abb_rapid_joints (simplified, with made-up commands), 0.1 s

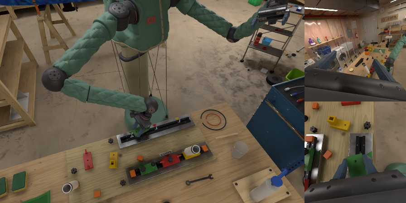R joints 69 74 -100 121 -127 95 153, 545 -525 98, -8 -51 -86, -99 16 -1, 46. L joints 57 29 -23 105 -83 60 -46, 813 67 681, 26 -96 -7, -88 -21 -42, 110. Torso joints 889. Base. Camera 1075 -865 1124, -48 43 -76, 67 74 -1
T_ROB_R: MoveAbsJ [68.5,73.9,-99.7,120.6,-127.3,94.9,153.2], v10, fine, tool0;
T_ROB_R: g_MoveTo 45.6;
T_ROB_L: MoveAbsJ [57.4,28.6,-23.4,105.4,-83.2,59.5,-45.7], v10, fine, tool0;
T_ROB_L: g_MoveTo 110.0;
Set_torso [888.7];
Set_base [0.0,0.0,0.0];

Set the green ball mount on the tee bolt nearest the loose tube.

T_ROB_R: MoveAbsJ [69.3,74.9,-100.6,119.5,-123.2,95.4,159.3], v150, fine, tool0;
T_ROB_R: g_MoveTo 35.5;
T_ROB_L: MoveAbsJ [57.5,28.6,-23.4,105.3,-83.2,59.6,-45.7], v10, fine, tool0;
Set_torso [887.7];
